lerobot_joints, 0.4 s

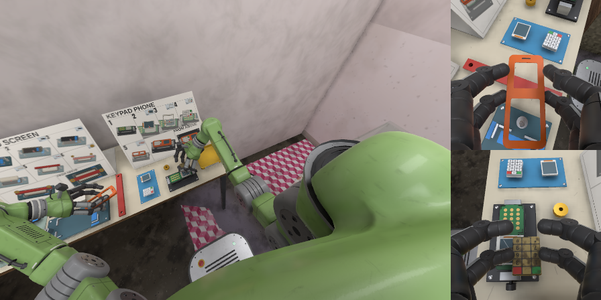R joints -3 -7 59 53 87 -122 54, 519 2 85, 0 71 -71, 100 0 0, 24, tips 18 -20 130, 18 20 130, -18 22 131, -18 -21 131. L joints 39 1 59 45 109 -151 60, 509 330 110, 24 -65 -72, -94 -34 0, 37, tips 18 27 147, 18 -27 147, -18 -29 147, -18 29 147. Torso joints 700. Base. Camera 98 -31 717, 52 -26 -81, -45 -89 0
{"right_j1.pos": -2.7, "right_j2.pos": -7.4, "right_j3.pos": 59.2, "right_j4.pos": 52.6, "right_j5.pos": 87.3, "right_j6.pos": -121.5, "right_j7.pos": 53.7, "right_grip.pos": 19, "right_thumb_x.pos": 18.4, "right_thumb_y.pos": -19.8, "right_thumb_z.pos": 130.5, "right_index_x.pos": 18.4, "right_index_y.pos": 19.8, "right_index_z.pos": 130.5, "right_middle_x.pos": -18.4, "right_middle_y.pos": 21.8, "right_middle_z.pos": 131.3, "right_ring_x.pos": -18.4, "right_ring_y.pos": -21.4, "right_ring_z.pos": 131.2, "left_j1.pos": 38.8, "left_j2.pos": 1.2, "left_j3.pos": 59.4, "left_j4.pos": 44.7, "left_j5.pos": 108.8, "left_j6.pos": -151.2, "left_j7.pos": 59.8, "left_grip.pos": 30, "left_thumb_x.pos": 18.4, "left_thumb_y.pos": 26.8, "left_thumb_z.pos": 146.8, "left_index_x.pos": 18.4, "left_index_y.pos": -26.7, "left_index_z.pos": 146.7, "left_middle_x.pos": -18.4, "left_middle_y.pos": -29.0, "left_middle_z.pos": 146.8, "left_ring_x.pos": -18.4, "left_ring_y.pos": 28.8, "left_ring_z.pos": 146.9, "t1.pos": 699.6, "forward.pos": 0.0, "left.pos": 0.0, "turn_left.pos": 0.0}

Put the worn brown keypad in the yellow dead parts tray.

{"right_j1.pos": 8.1, "right_j2.pos": 3.6, "right_j3.pos": 53.8, "right_j4.pos": 41.9, "right_j5.pos": 91.3, "right_j6.pos": -128.0, "right_j7.pos": 46.3, "right_grip.pos": 19, "right_thumb_x.pos": 18.4, "right_thumb_y.pos": -19.6, "right_thumb_z.pos": 130.9, "right_index_x.pos": 18.4, "right_index_y.pos": 20.1, "right_index_z.pos": 130.6, "right_middle_x.pos": -18.4, "right_middle_y.pos": 14.7, "right_middle_z.pos": 128.2, "right_ring_x.pos": -18.4, "right_ring_y.pos": -15.4, "right_ring_z.pos": 128.3, "left_j1.pos": 38.8, "left_j2.pos": 1.1, "left_j3.pos": 59.5, "left_j4.pos": 44.7, "left_j5.pos": 108.9, "left_j6.pos": -151.2, "left_j7.pos": 59.9, "left_grip.pos": 30, "left_thumb_x.pos": 18.4, "left_thumb_y.pos": 27.1, "left_thumb_z.pos": 146.6, "left_index_x.pos": 18.4, "left_index_y.pos": -26.5, "left_index_z.pos": 146.7, "left_middle_x.pos": -18.4, "left_middle_y.pos": 3.0, "left_middle_z.pos": 135.8, "left_ring_x.pos": -18.4, "left_ring_y.pos": -3.2, "left_ring_z.pos": 134.9, "t1.pos": 699.6, "forward.pos": -0.1, "left.pos": 0.1, "turn_left.pos": 0.0}
